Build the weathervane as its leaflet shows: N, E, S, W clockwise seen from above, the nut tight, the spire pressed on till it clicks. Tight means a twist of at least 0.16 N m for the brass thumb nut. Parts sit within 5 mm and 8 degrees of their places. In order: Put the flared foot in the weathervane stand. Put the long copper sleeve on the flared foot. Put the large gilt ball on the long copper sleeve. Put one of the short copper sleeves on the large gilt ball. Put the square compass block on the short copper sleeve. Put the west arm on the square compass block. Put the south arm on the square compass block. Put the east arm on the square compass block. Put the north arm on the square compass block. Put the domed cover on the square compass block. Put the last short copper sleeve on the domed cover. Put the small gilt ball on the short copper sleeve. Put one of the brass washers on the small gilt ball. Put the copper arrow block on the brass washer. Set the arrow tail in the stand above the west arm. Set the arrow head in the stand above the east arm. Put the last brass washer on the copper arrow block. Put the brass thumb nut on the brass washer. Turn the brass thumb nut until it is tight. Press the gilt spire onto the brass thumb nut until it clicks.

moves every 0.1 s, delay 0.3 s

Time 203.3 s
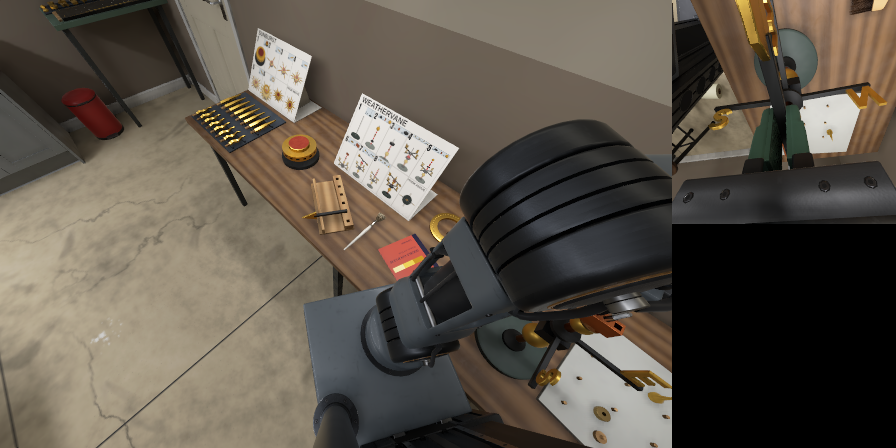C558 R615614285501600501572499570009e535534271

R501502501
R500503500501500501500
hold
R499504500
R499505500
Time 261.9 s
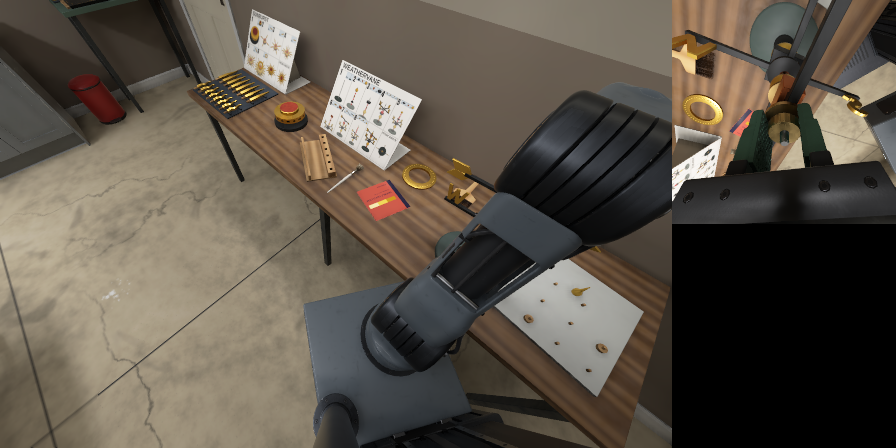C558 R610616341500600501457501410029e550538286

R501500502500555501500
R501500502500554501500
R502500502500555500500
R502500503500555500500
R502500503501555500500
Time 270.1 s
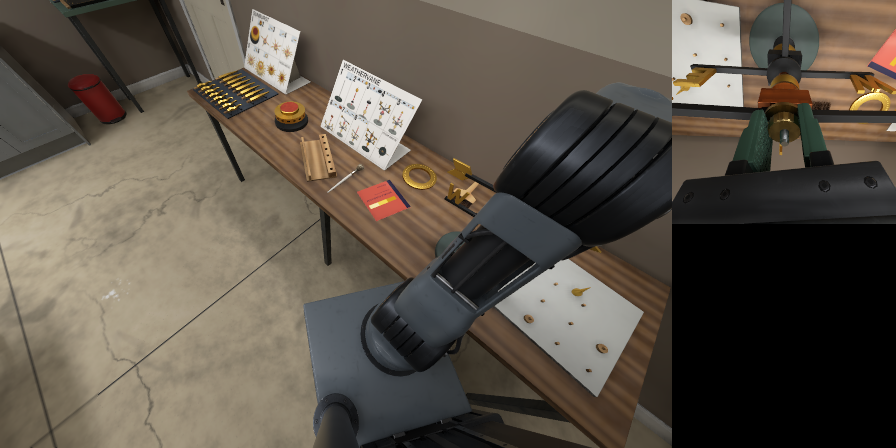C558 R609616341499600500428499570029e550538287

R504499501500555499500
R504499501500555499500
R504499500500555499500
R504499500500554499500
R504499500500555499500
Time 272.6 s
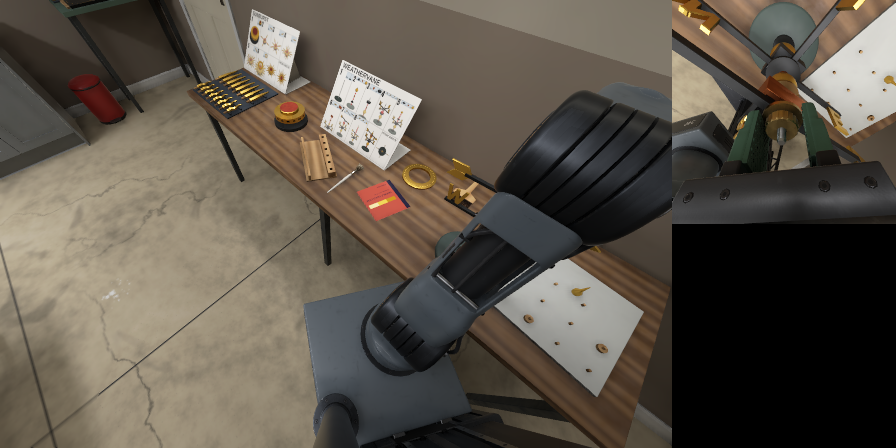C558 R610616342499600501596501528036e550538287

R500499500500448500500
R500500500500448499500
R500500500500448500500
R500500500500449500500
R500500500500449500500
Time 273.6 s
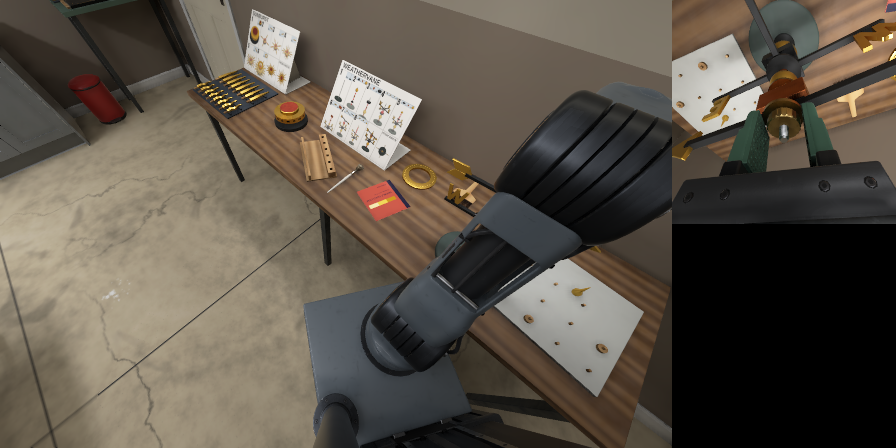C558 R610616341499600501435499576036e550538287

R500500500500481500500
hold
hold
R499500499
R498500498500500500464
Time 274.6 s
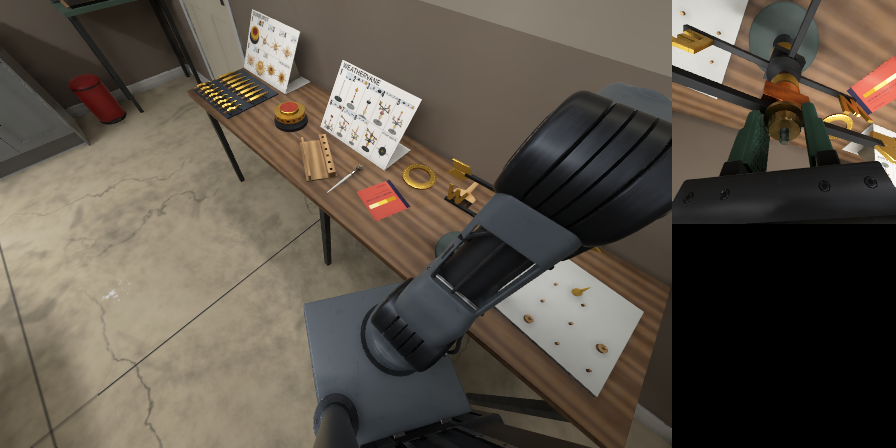C558 R609616341499600501402499519029e550538286

R500500500500504500500
R500500500500521500500
R500500500500540500500
R500500500500548500500
R500500500500548500500
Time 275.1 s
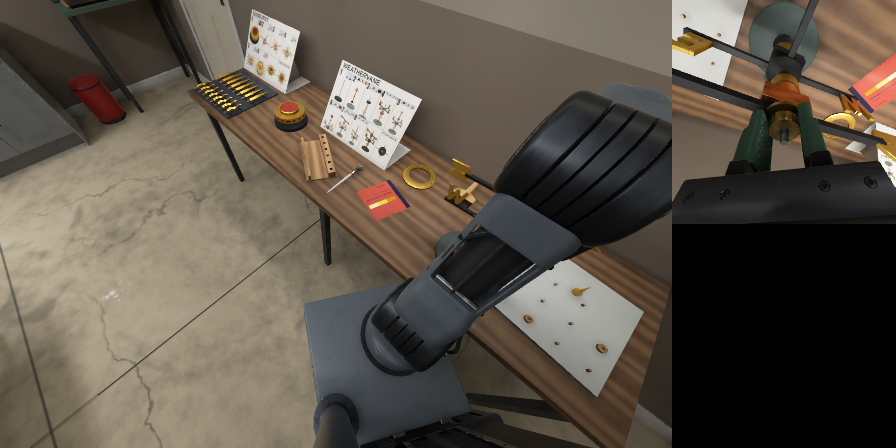C558 R609616341499600501406499533029e549538286

R500500500500548500500
R501500500500549500500
R501500499500549500500
R501500499500549500500
R501500499500549500500
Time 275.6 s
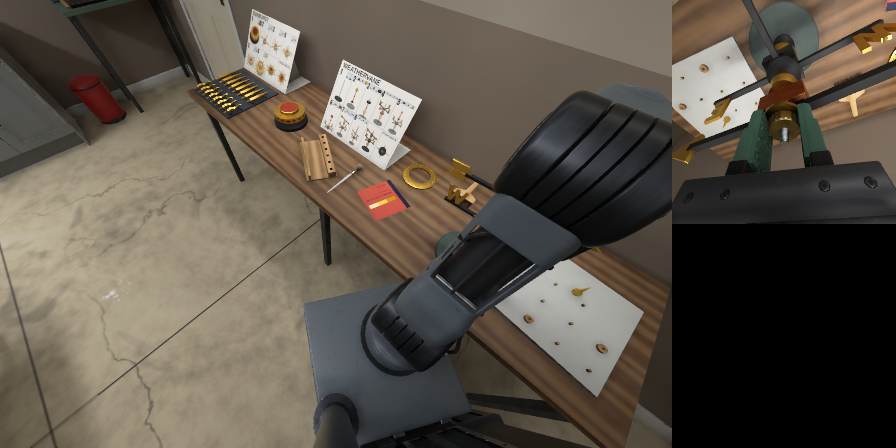C558 R609616341499600501470499595029e550538286

R501500499500548500500
R501500498500543500500
R501500498500538500500
R501500498500535500500
R500500498500535500500
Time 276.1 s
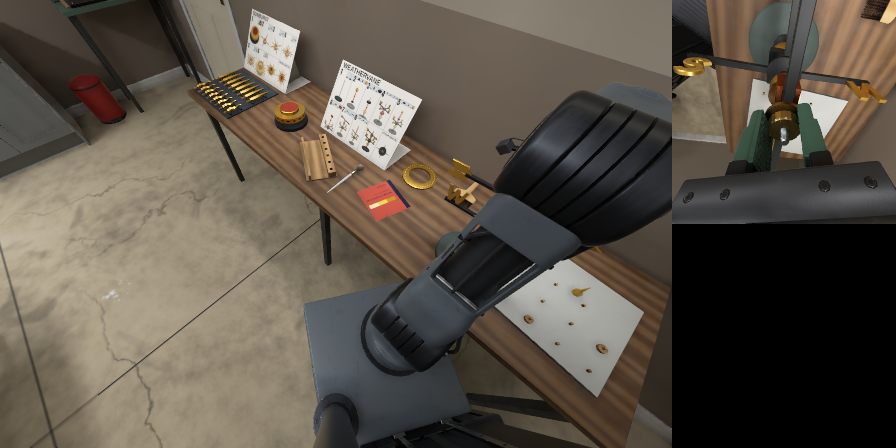C558 R609616341500600501557500582029e550538286

R500500498500535500500
R500500497500535500500
R500500497500535500500
R499500499500536500500
R499500500500536500500
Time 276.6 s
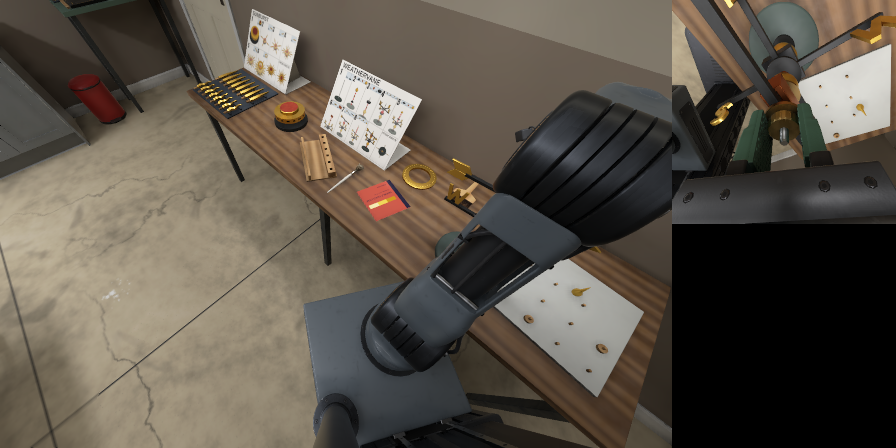C558 R609616341500600501595500531029e549538286

R500500500500536500500
R500500500500537500500
R500500500500534500500
R500500500500521500500
hold
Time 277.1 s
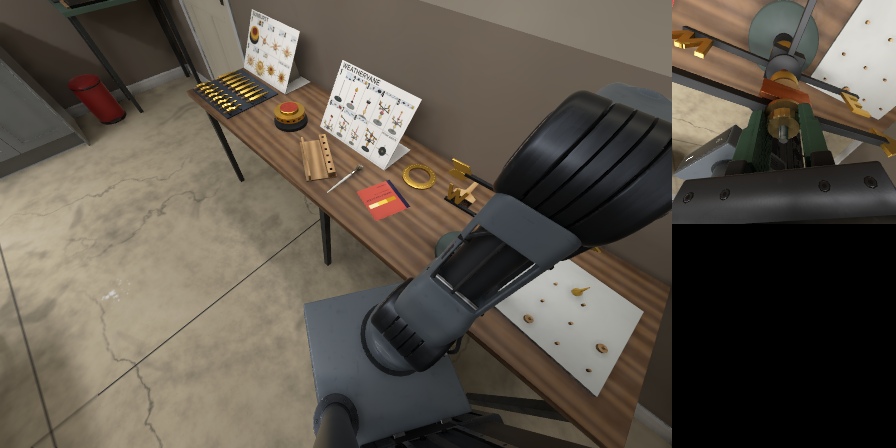C558 R609616341500600501593501464029e550538286

hold
R500500500500501500511
hold
hold
hold
hold
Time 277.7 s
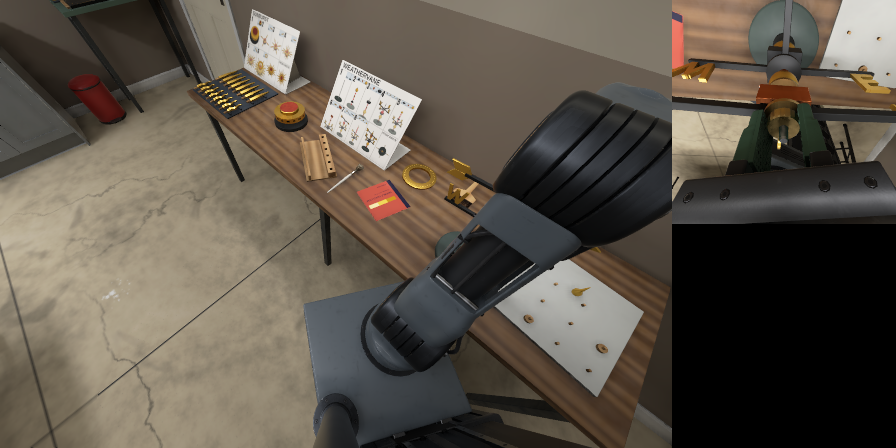C558 R609616341499600501586501449029e549538286

hold
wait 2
R500495500
R501489500
R505482499
R511478498500500501488
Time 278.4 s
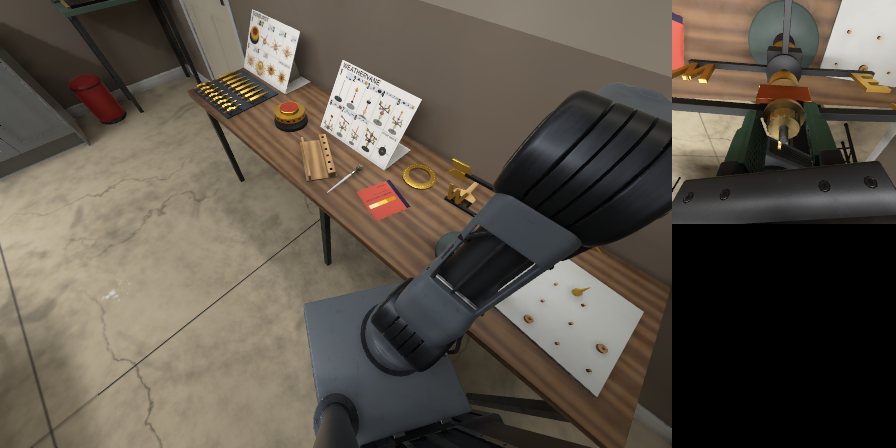C558 R609616341499600501585501448040e549538286

R521482495501499502500
R532490493501497503500
R542503490501495505500
R547517487502494506500
R547528485503493505500
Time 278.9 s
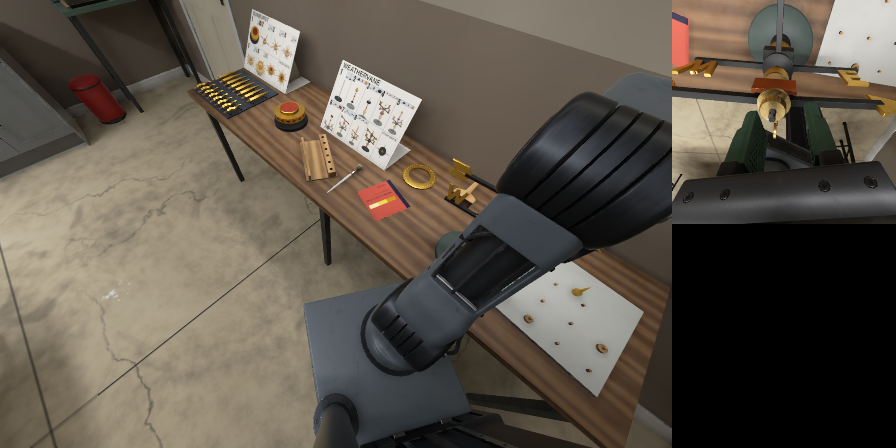C558 R616606339497600502586503449039e554539287

R545535484503492505500
R543540484504492504500
R541542483506492503500
R540543481507492502500
R539542481507492501500
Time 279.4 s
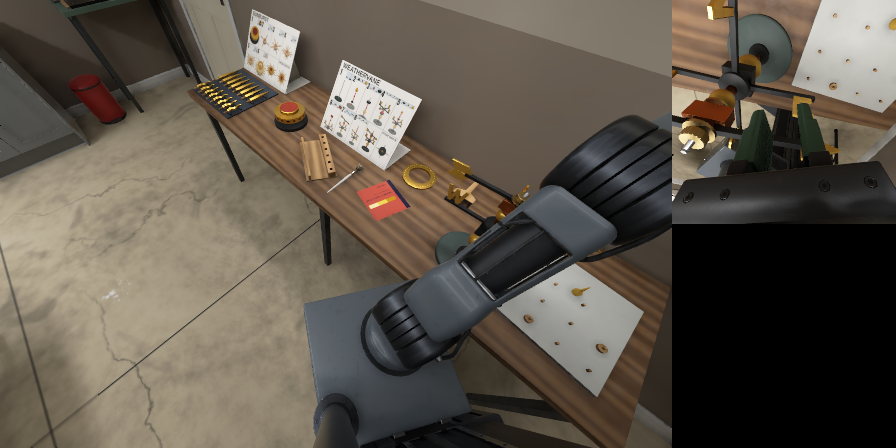C558 R641619332486599505591515461028e576551292

R539544481508492498500
R538544481509492496500
R538544480509493494500
R539545480509494492500
R538544480509495490500
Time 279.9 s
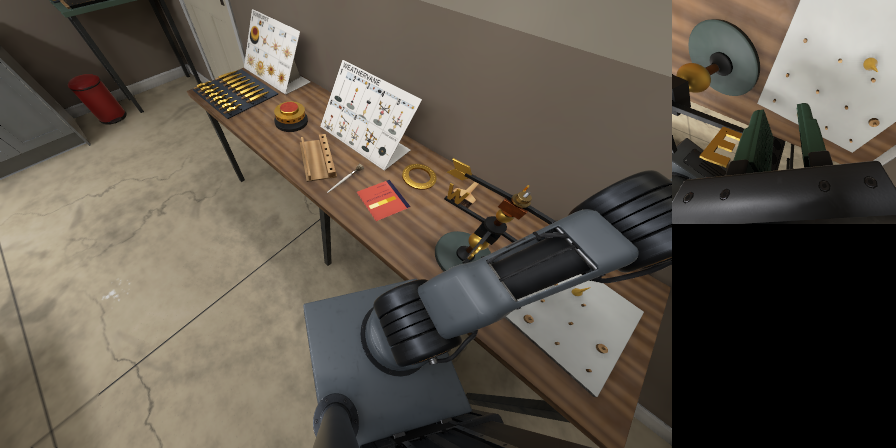C558 R663643321483597517595520478028e595570288

R536543481508496489500
R530540483507497490500
R523535486505498491500
R515524492503499493500
R507515497
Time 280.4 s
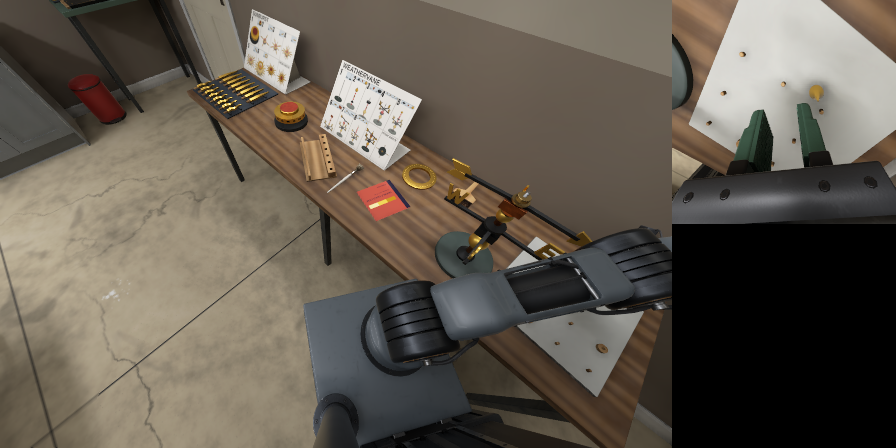C558 R683667310495595531599508491028e607592281

R503507499
R501502499500500499500
R500500500
hold
hold
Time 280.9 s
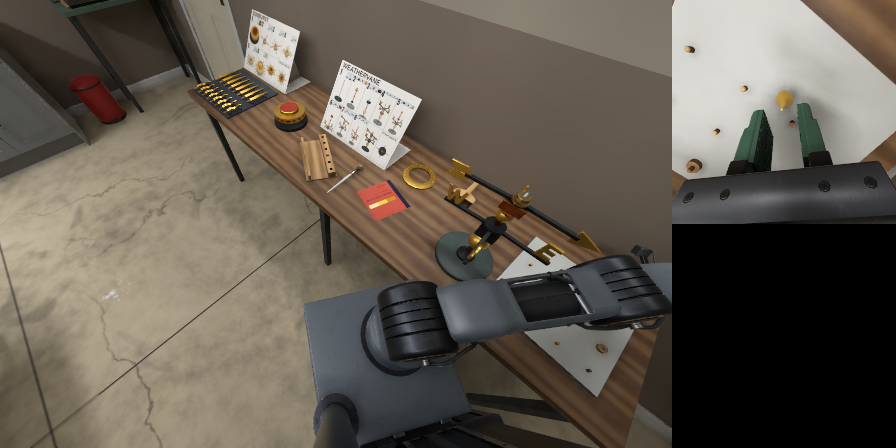C558 R689677307502594535600500492028e609598279

hold
R499505500
R499510500
R499517500
R499521500
R499521500
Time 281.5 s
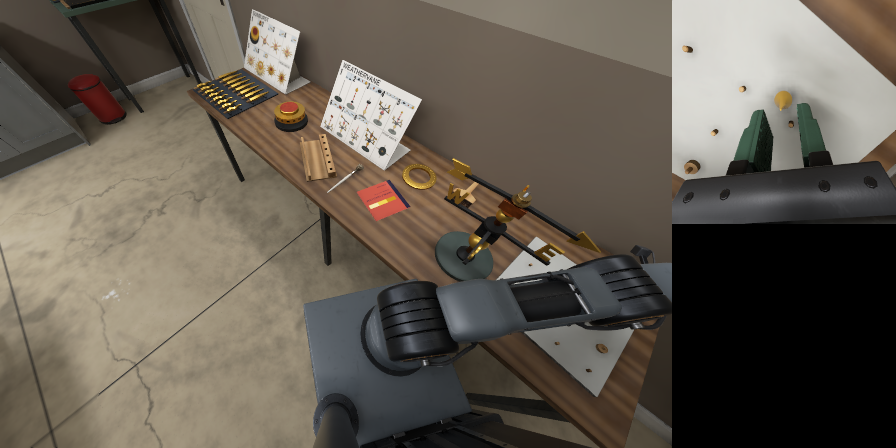C558 R689678307503594535600500493028e609599280

R499518499
R499512499
R500506500
hold
hold
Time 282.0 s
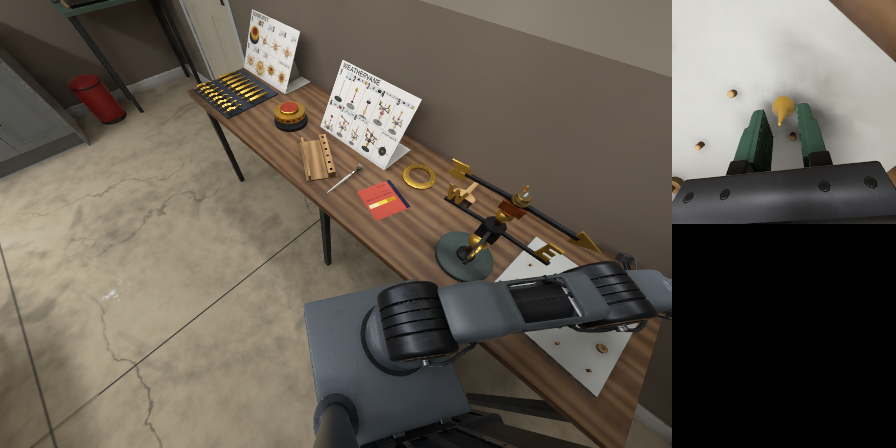C558 R688689306502594535600500492028e610606280

R500500500500500500472
R500500500
hold
hold
hold
hold
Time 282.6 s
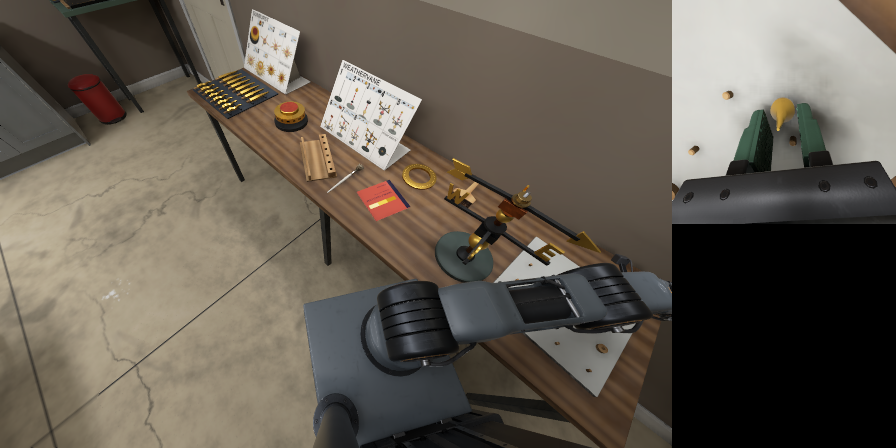C558 R688690306503594535600500492027e610607280

hold
hold
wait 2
R500496500
R500491500
R499482501
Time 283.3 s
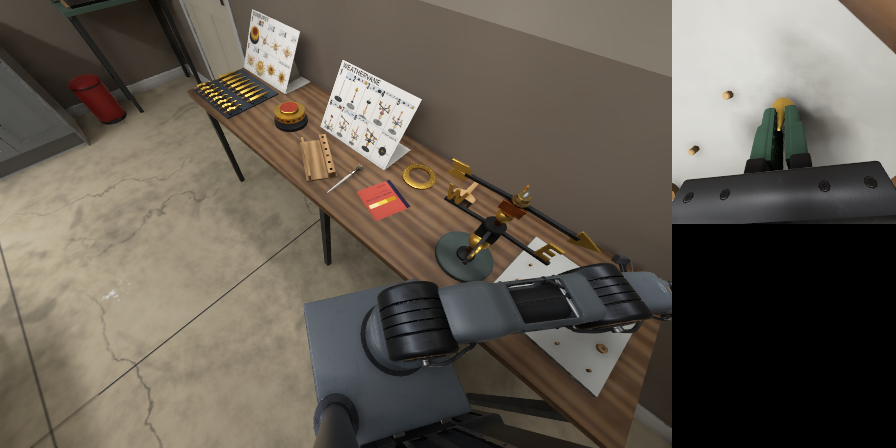C558 R688690306503594535600500492007e610607280

R498472502500499501500
R492459506499496502500
R485452510499493503500
R476449515498490504500
R469449520498487505500
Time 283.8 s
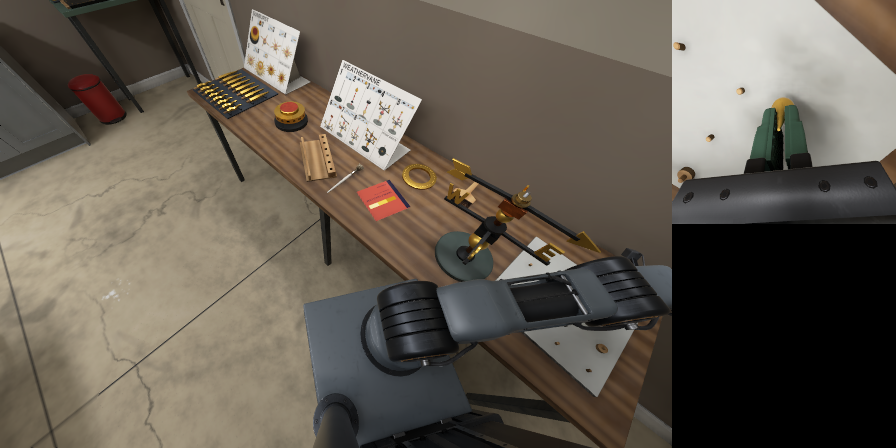C558 R687677308501594535600501495007e609596280

R464450522498484505500
R462450523498483504500
R461451523498483502500
R460451522498483501500
R459452520499483500500
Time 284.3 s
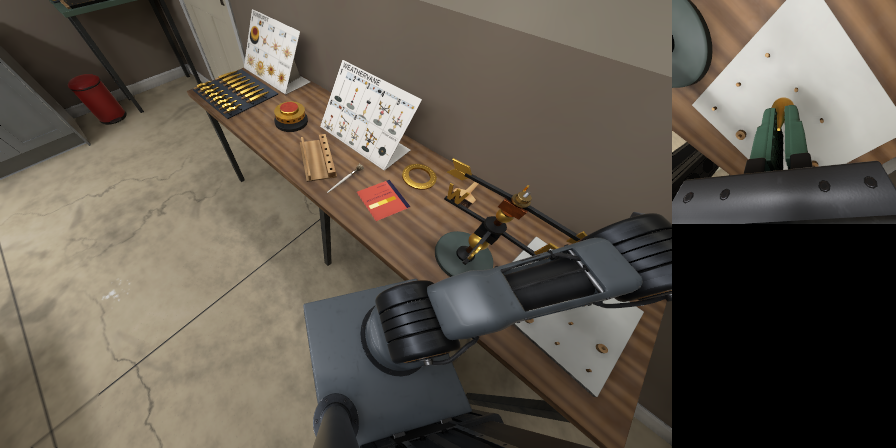C558 R670649318486595530598508520007e598573285

R458452519500484499500
R456454517502485499500
R454456515503486499500
R450458513503486499500
R447462511503486500500
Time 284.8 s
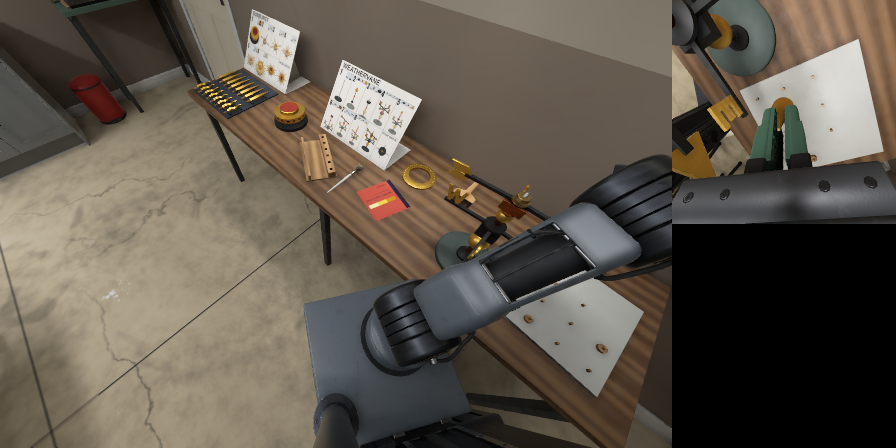C558 R647622329480595524587506549007e580553288

R451469508503487500500
R458475505503489500500
R469483504503492500500
R480491503502495500500
R491496501
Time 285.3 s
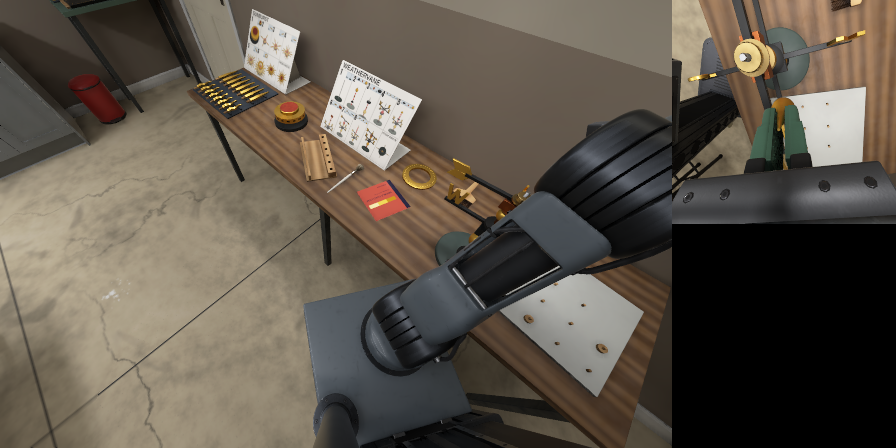C558 R621603334477594524573501568007e558540284

hold
R500500500
hold
hold
R498500503
R495501506
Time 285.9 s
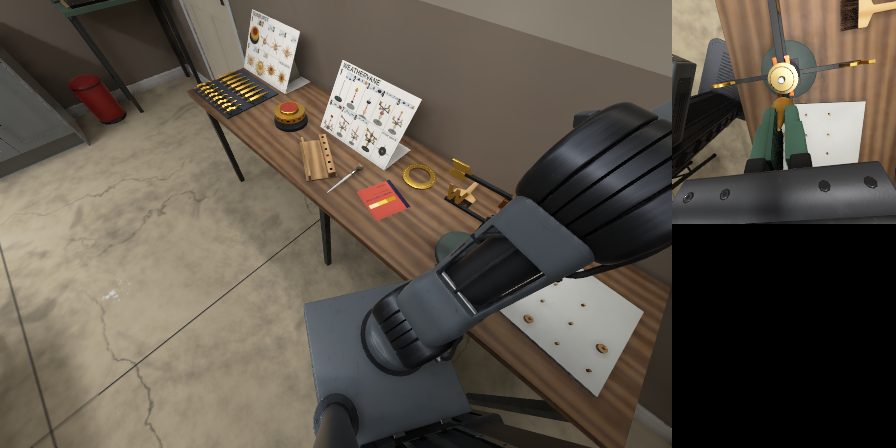C558 R616600335475594525570499572007e554538282

R492502509
R491503510
R492505508
R494506506
R497507503
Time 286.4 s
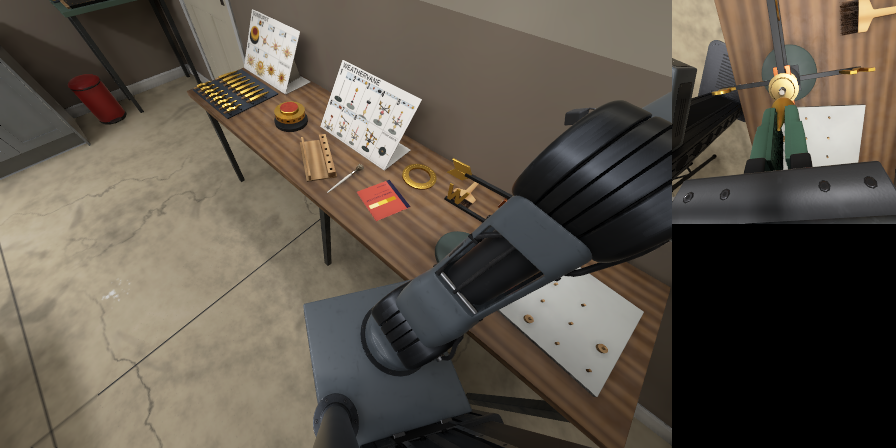C558 R612601338475594525570499572007e553538283

R499508501
R500506500
R500503500
hold
R500501500
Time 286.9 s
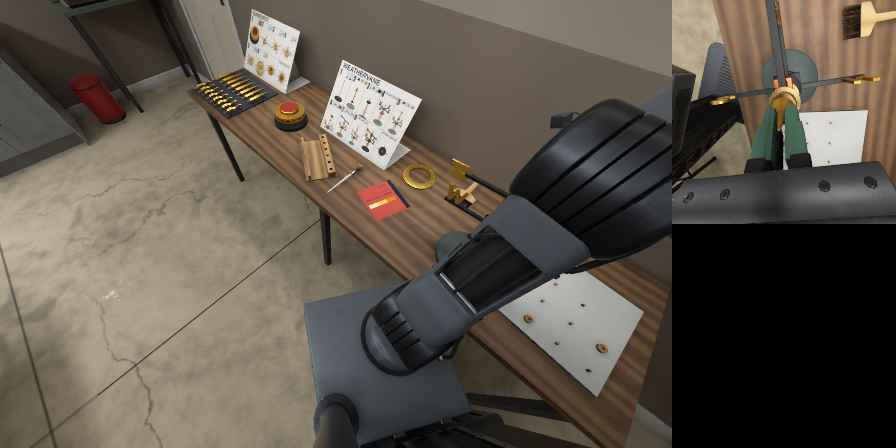C558 R611605340475594525570500572007e553538283

hold
hold
R500502500
R500504500
R500506501
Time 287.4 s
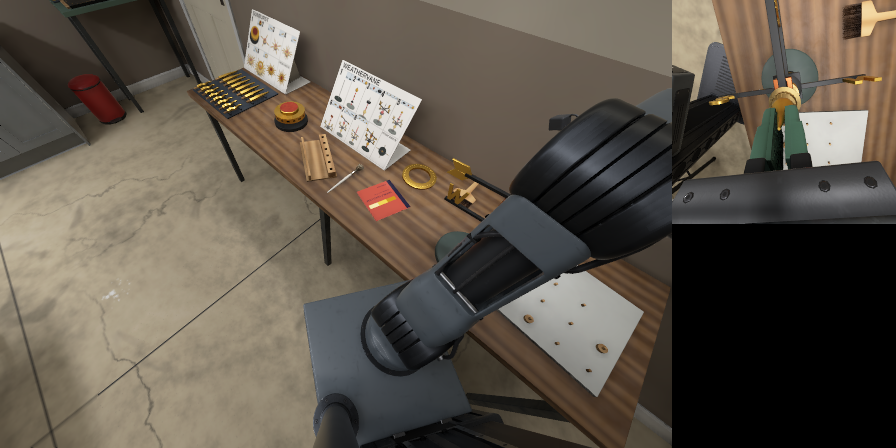C558 R611606340475594525570499572007e553538283

R499508501
R499510502
R498513502
R498515503
R498517503
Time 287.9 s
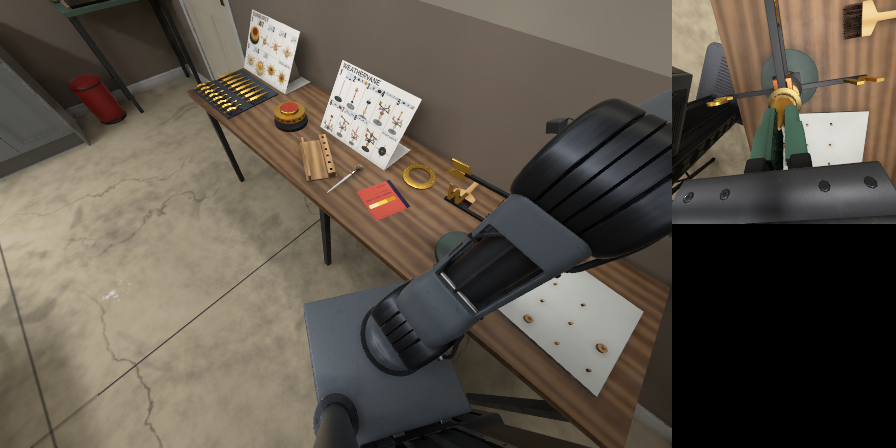C558 R611608340476594526570499572007e553538284

hold
hold
R498515502
R499512502
R499507501
R500503500
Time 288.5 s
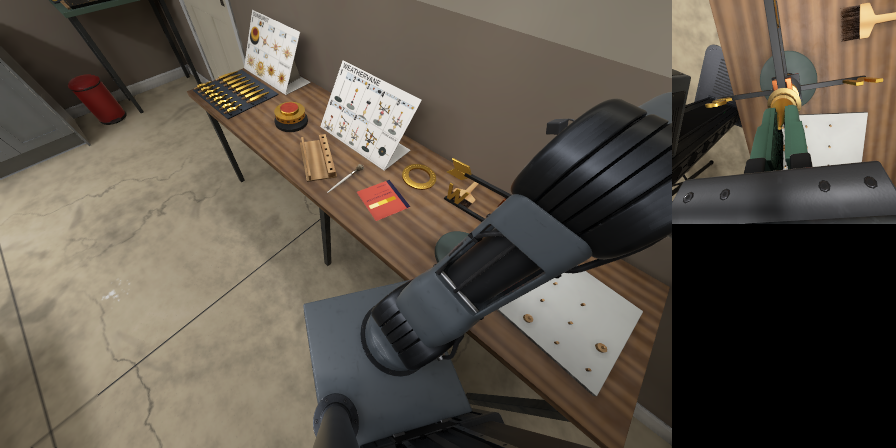C558 R611608341475593527570498571007e554538284

R500500500
R500498500
R500497500
hold
hold
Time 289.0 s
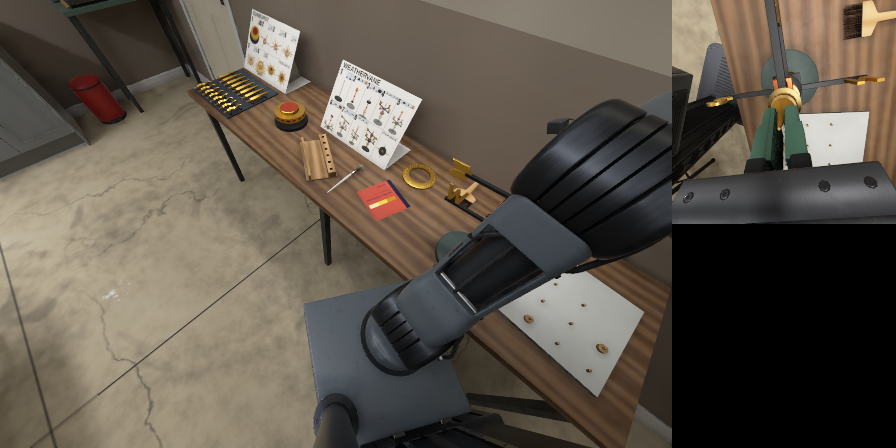C558 R611607340475594525570499571007e553538283

R500497500500500501517
hold
hold
hold
hold
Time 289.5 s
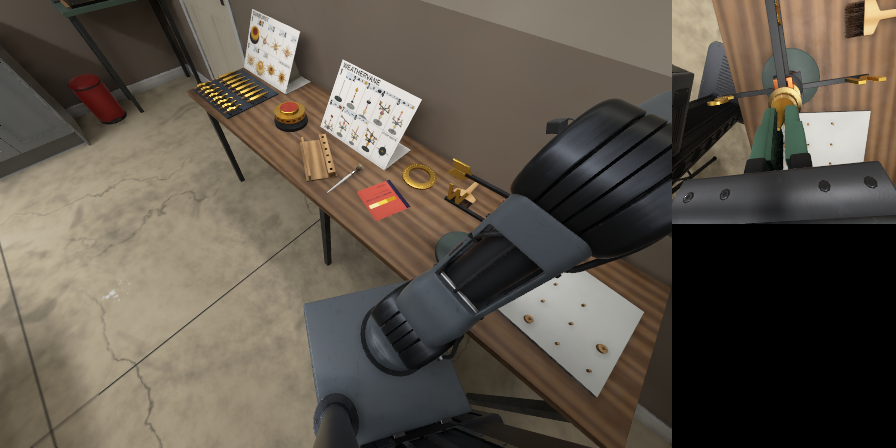C558 R611607340475594524570500572007e553538284

hold
R500502500500500500500
hold
hold
R500500500
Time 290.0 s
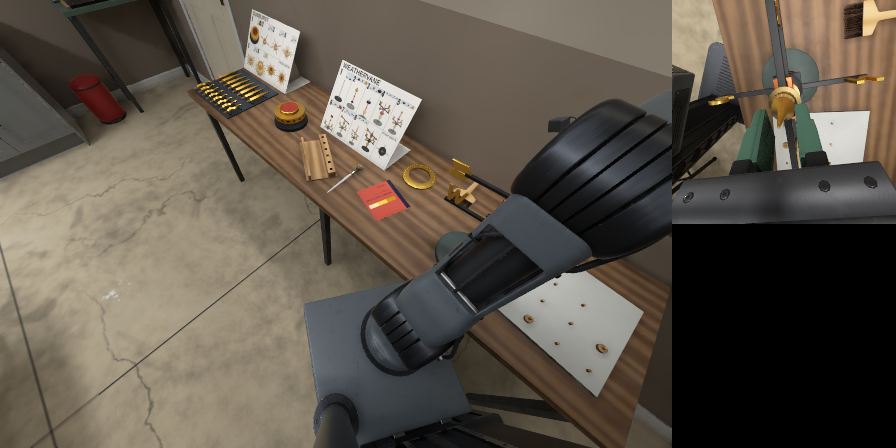C558 R611607340475594525570500571024e553538284

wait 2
R503497497
R508494493500500500540
R515490486500500500540
R522486480500500500540
R530484472499499501540
R538485466499499501532
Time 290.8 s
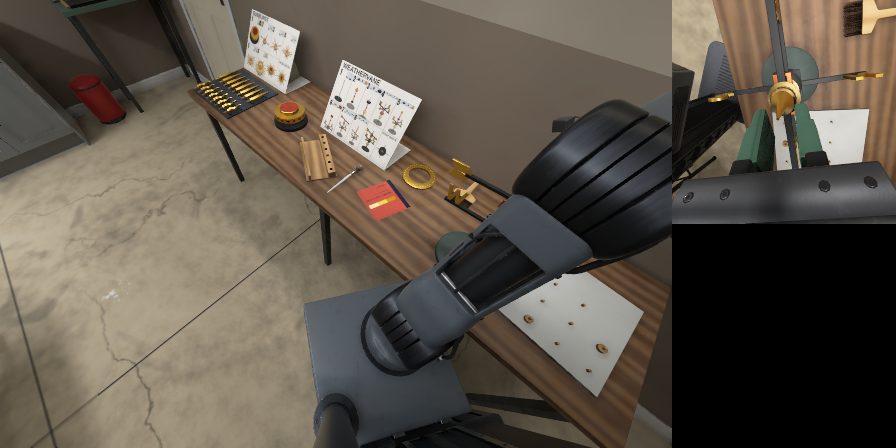C558 R613605338475594525570500571025e554538283

R543488461
R544490457
R541493459
R535495464
R524497475500501499500
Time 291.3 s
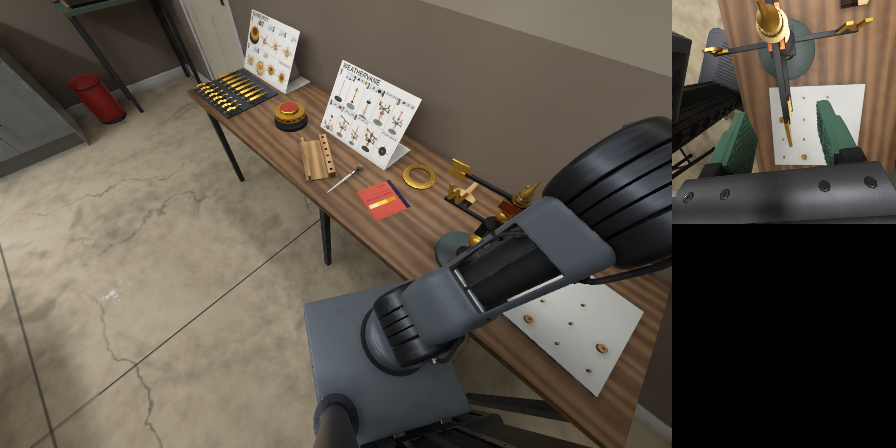C558 R633597319474594524569501572070e567543281

R514498485
R506499493500500499500
hold
hold
hold
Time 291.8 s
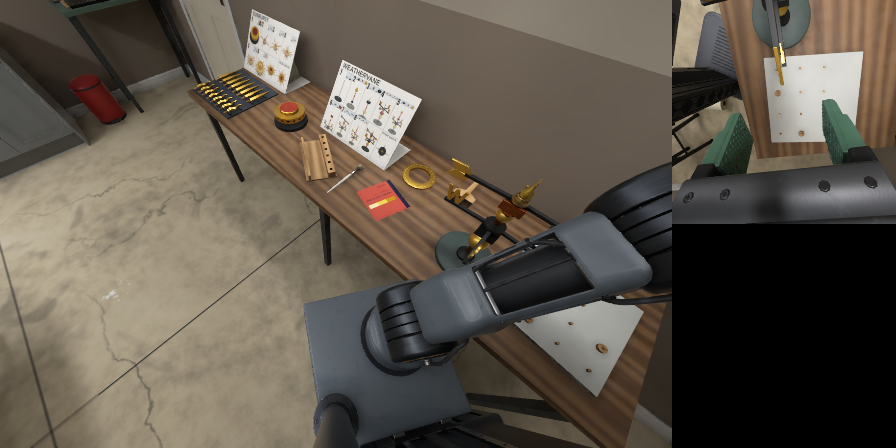C558 R647595304475594525570500572070e576548278

hold
hold
hold
hold
hold
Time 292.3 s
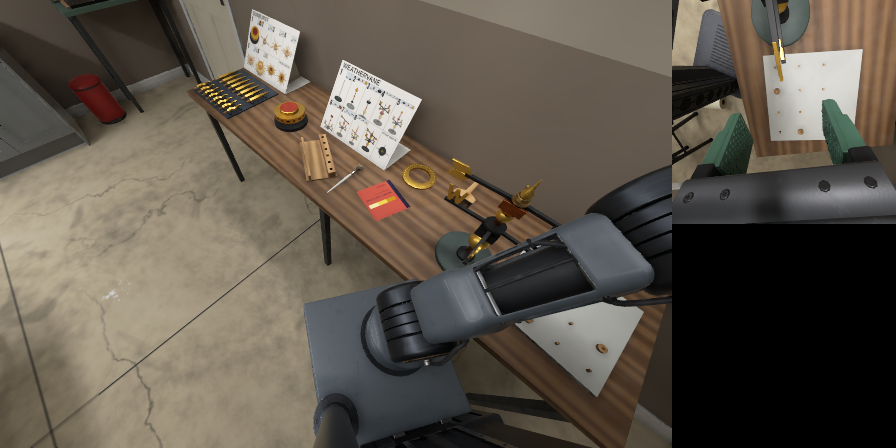C558 R648595304475594524570500572070e576547278

hold
hold
hold
hold
hold
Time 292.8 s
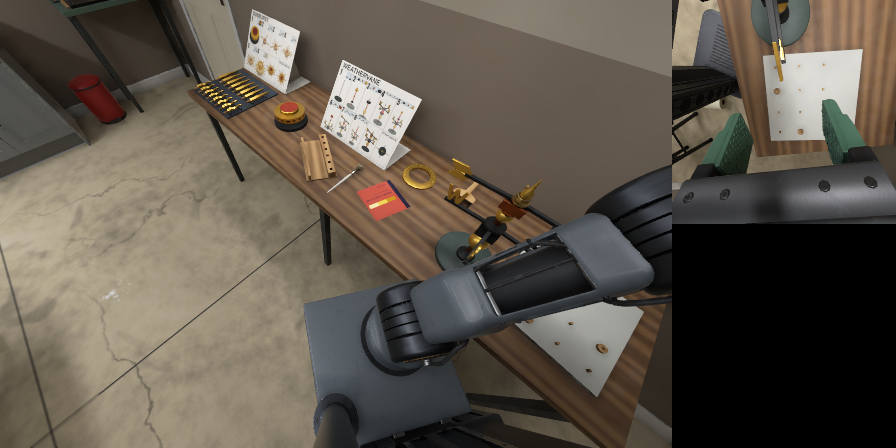C558 R648595304475594524570500572070e576547278

done
